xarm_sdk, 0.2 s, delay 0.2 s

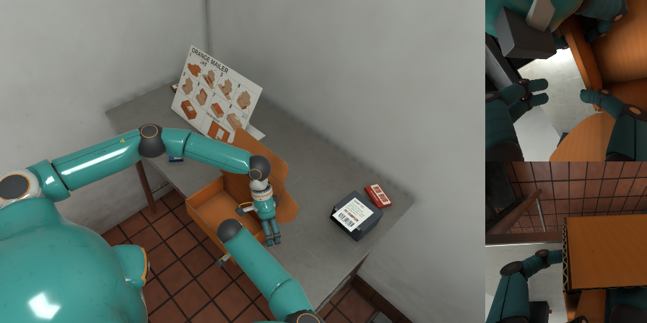R 453 -106 11, 30 4 -95, -2 100 3, 5, tips 0 -9 127, 12 13 130, -12 13 130. L 515 -135 88, -11 -39 -91, 45 80 -39, 43, tips 0 27 125, 12 -32 131, -12 -32 131. Base. Camera 115 -438 972, 46 49 -74, 74 -67 2
right.set_servo_cartesian([452.9, -106.3, 11.5, 178.1, 17.4, -179.2])
right.set_gripper_position(31)
right.move_thumb(0.0, -8.9, 126.9)
right.move_index(11.5, 13.1, 129.8)
right.move_middle(-11.5, 12.5, 129.7)
left.set_servo_cartesian([514.8, -135.0, 88.4, -156.7, 5.1, 152.6])
left.set_gripper_position(287)
left.move_thumb(0.0, 27.4, 125.1)
left.move_index(11.5, -32.0, 131.1)
left.move_middle(-11.5, -32.5, 131.1)
base.move(0.0, 0.0, 0.0)

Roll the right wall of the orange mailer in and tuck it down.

right.set_servo_cartesian([452.8, -105.2, 8.4, 178.0, 17.0, -179.1])
right.set_gripper_position(0)
right.move_thumb(0.0, -4.0, 125.0)
right.move_index(11.5, 10.2, 128.8)
right.move_middle(-11.5, 4.5, 125.7)
left.set_servo_cartesian([512.0, -134.9, 82.8, -154.7, 4.1, 152.4])
left.set_gripper_position(387)
left.move_thumb(0.0, 43.0, 134.4)
left.move_index(11.5, -31.8, 131.0)
left.move_middle(-11.5, -32.2, 131.1)
base.move(0.0, -0.1, 0.0)
